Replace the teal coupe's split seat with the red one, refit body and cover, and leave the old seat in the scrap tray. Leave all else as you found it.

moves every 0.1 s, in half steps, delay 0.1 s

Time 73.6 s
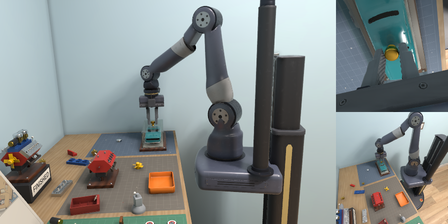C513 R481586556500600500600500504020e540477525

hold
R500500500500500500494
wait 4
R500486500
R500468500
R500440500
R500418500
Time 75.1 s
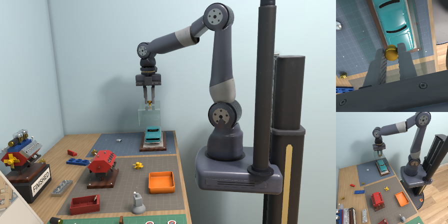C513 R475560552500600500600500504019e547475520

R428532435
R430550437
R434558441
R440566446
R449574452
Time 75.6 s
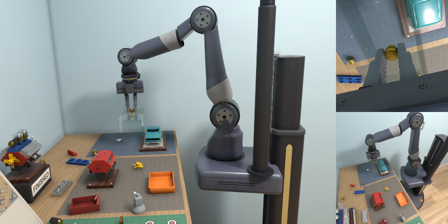C513 R455572533501600500600499504019e530478521

R464578467
R479574482
R492558493500500502500
R500534498500500502518
hold
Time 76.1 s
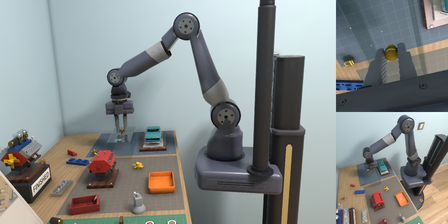C513 R450589528500600500600500504022e519483520

R504502502
R502500502
hold
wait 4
R504498500
hold
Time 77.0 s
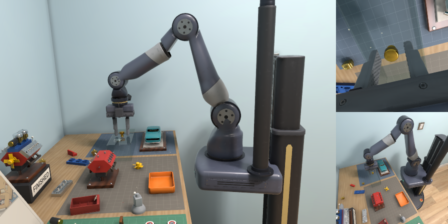C513 R450589528500600500600500504037e519483521

R502498502
hold
hold
R502488500
R502472500
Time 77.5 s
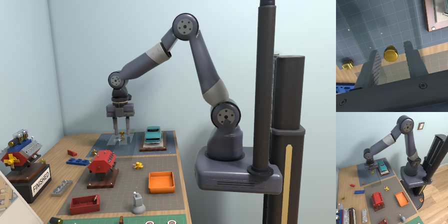C513 R450589528500600500600500504037e519482521

R506450504
R513434511500500500540
R532432528500500500540
R551448546500500500540
R562476557500500500537
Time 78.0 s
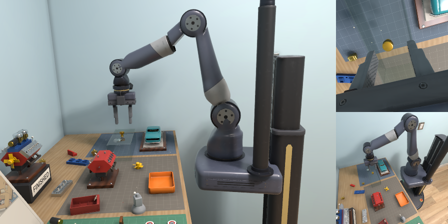C513 R455575533500600500600500504056e531478521

R568500563
R570518563
R570524563
R564524557
R558522552
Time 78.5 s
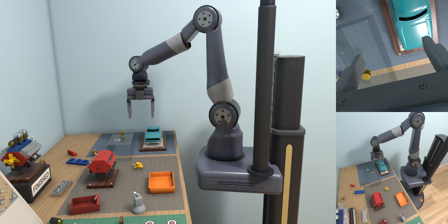C513 R473577549499600500600501504088e542476522

R543514539
R526510524
R511504511
hold
hold
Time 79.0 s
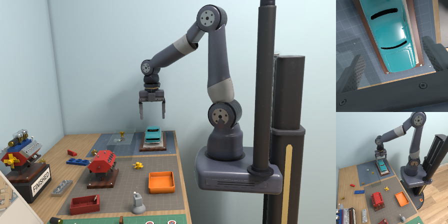C513 R481580557499600500600501504088e544476523

hold
R502500500
R502502500
R500510500
R500522500
R500542500
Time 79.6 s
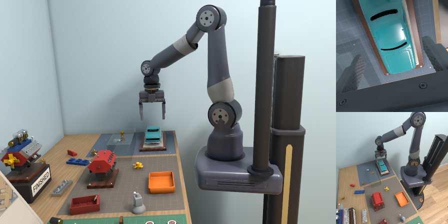C513 R481582556500600500600500504088e542476524

R500558500
R500566500500498500500
R500562500
R500546500500500500500
R500528500
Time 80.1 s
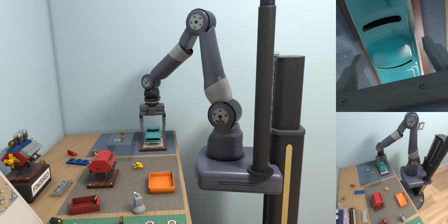C513 R481598556500600500600500504088e532479529

R502512500
hold
hold
R500500502500500500479
hold
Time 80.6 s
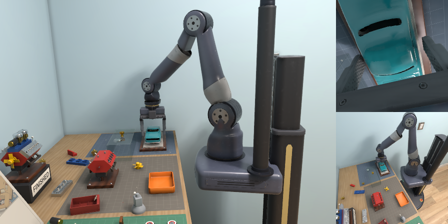C513 R481599557500600500600500504087e531479529

hold
hold
hold
hold
R500498500500500500494
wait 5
R502484500
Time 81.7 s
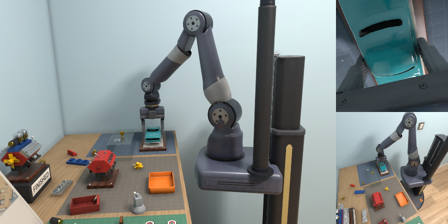C513 R480599557500600500600500504073e531479529

R502464500
R502436498
R503416488
R505426456
R509452424
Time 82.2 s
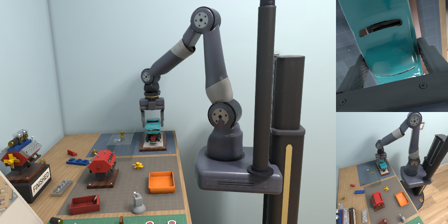C513 R481584554500600500600500504073e543476522

R513486405
R514514395
R514528393
R512528391
R512528393
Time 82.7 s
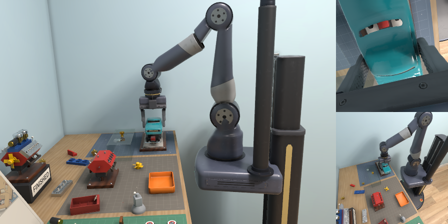C513 R484584528500600501600500504073e551475517

R514530391
R513540399
R513554407
R509570432
R505576464
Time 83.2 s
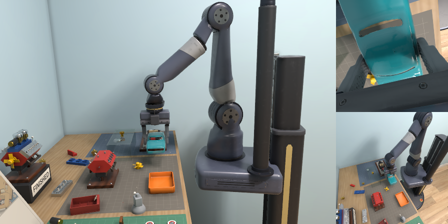C513 R488596501500600501600500504073e542476513

R503562486
R500538496498500502515
R502516500
hold
hold
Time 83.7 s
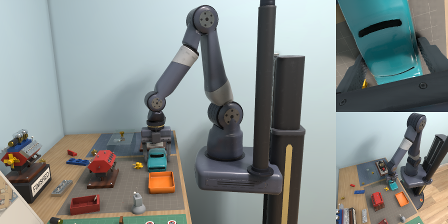C513 R488607498500600500600500504086e533478510

hold
hold
R500488500
R500470500
R500444502
R500424506500500500466
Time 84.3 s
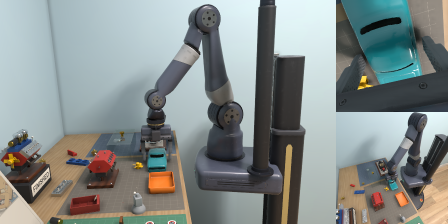C513 R488603498500600500600500504088e540476512

R498420526
R496430552
R493458576
R489484593
R489496603
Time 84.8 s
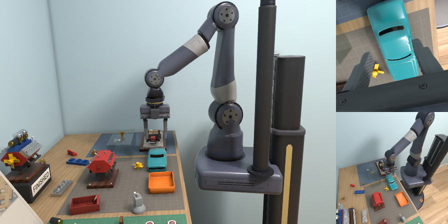C513 R487586510500600499600500504054e553475516

R489500603
R489502601
R489504603
R488504605
R489502603
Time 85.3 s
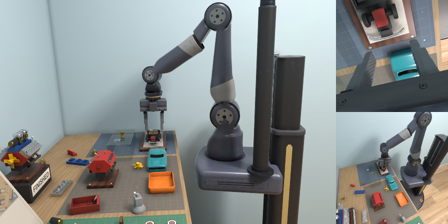C513 R483586540499600499600501504054e546475520

R491502600502500498500
R492504588
R493504566
R495502540
R499500518
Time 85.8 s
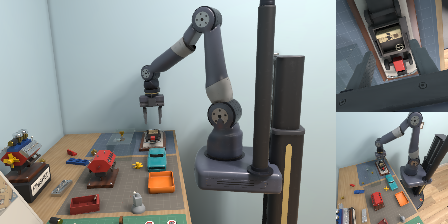C513 R481586560500600499600500504054e539477526

R500500506
hold
hold
hold
hold
R500508500
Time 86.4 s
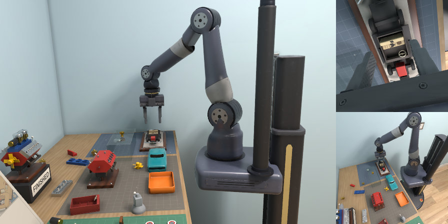C513 R480586561500600500600500504054e538477527

R500518500
R500534500
R502544500
R502538500
R500522502
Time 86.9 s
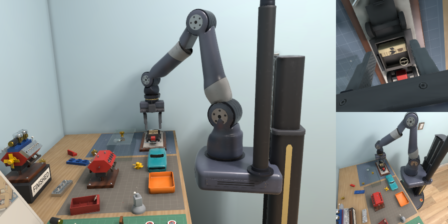C513 R480595561500600500600500504054e533479530

R500510500
R502504500
R502500500
R502498500500500500483
R500498500
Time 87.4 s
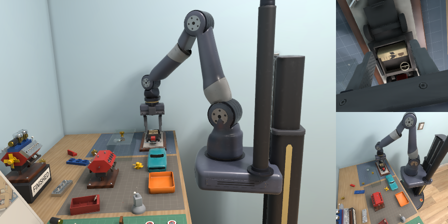C513 R480596561500600500600500504052e532479530

R500500500
hold
hold
hold
R500486500
R500470500
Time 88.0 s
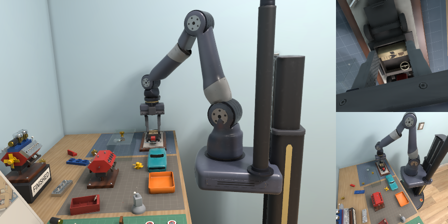C513 R480594561500600500600500504043e533479530

R502442498
R503420492500498500500
R504422466500490500500
R507438436500480500500
R508474414500474500500
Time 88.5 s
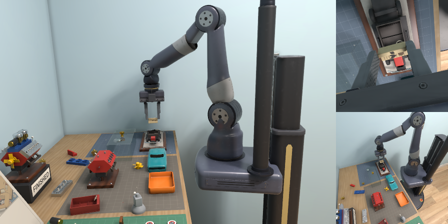C513 R481578554500600500599500512043e546475521

R509500404498470500500
R511514397498468500500
R511518397498468500500
R509518396498468500500
R509516396498468500500
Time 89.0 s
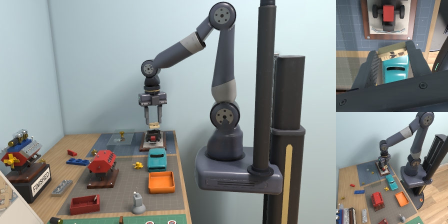C513 R484580527500600501592500540043e553475517

R509518396498468500500
R510518394498468500500
R510518394498468500500
R509518396498468500500
R509518398498468500500
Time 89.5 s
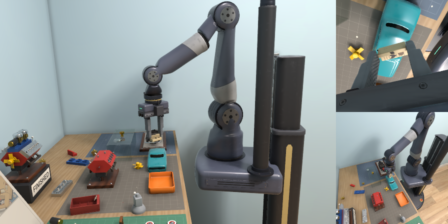C513 R487585498500600501576499566043e551475515

R509516396498468502500
R509516396498468500500
R510518394498468500500
R509518396498468500500
R511518399498468500500
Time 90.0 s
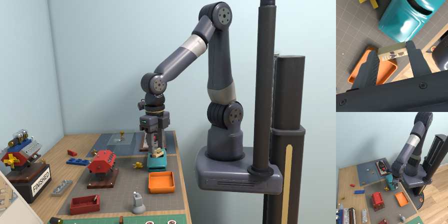C513 R490589471500600501553499585043e543476507

R509516400498468500500
R506514410498472500500
R505512434498480500500
R503508458498488500500
R501502482498494500500
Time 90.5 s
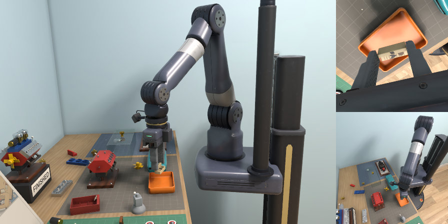C513 R492592450500600500533500594043e536479496

hold
hold
hold
hold
R502510506
R503522510
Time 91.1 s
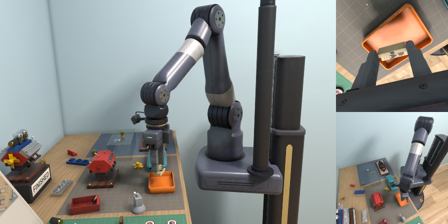C513 R492593450500600500532500595043e536479496

R503536510
R502544506
R502540504
R502524504500500500511
R502510502
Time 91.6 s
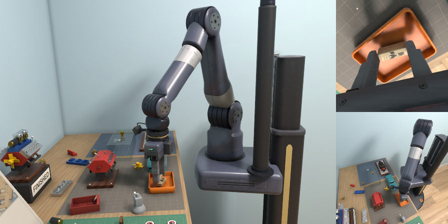C513 R492603451500600500532500595046e532481492

hold
hold
R500498502
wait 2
R500482502
R500464504
